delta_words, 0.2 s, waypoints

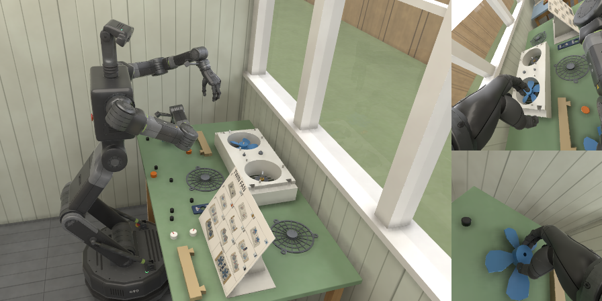R -216 1159 1946, 0 100 0, -10 0 99, 39, tips 15 18 124, 24 72 125, 6 72 125, -10 40 61, -21 40 55. L -26 888 1892, 0 100 0, -73 0 69, 58, tips 15 -10 125, 24 -83 126, 6 -83 125, -10 -40 66, -22 -40 59. Base. Camera 2006, 4 54 84, 100 -6 0

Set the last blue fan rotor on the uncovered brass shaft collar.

R right 25 up 30 near 21 cw 4 close 15t502522495i498488498m500489497r500500498l500500498 L right 0 open 1t500500500i501500500m500500500r500500500l500500499 B500500500
